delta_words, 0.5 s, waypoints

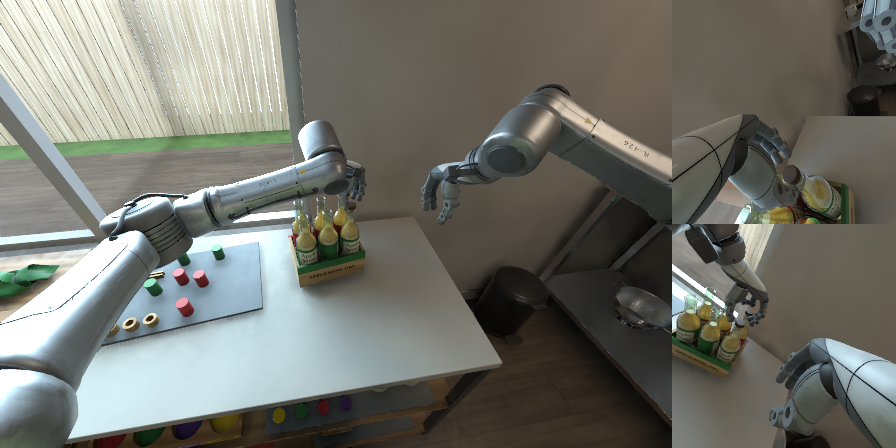R 225 356 460, -1 100 0, -17 0 99, 35, tips 14 25 134, 26 76 136, 7 77 135, -11 44 71. L 43 415 586, 2 100 3, -52 4 -85, 38, tips 14 -23 134, 26 -78 136, 7 -78 135, -11 -43 70. Base. Camera 1487, 0 65 76, 100 0 0

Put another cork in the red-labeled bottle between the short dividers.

R right 0 tipaway 0 open 1t500500500m500501500r500500500 L left 61 up 59 near 23 ccw 12 open 3t500502500i500498500m500498500r500500500 B500500500
